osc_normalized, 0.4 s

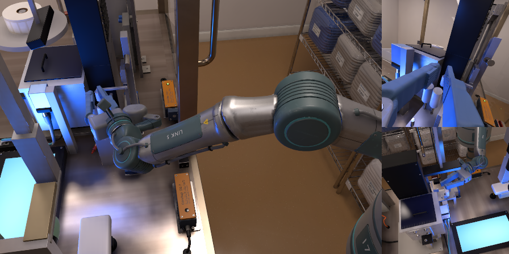R 806 -450 242, 37 -93 -3, -93 -37 -3, 14. Camera 660 264 848, -10 -67 -73, -99 14 0

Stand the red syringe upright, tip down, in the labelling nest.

[0.001, 0.098, 0.141, -0.052, 0.091, 0.015, 0.77]
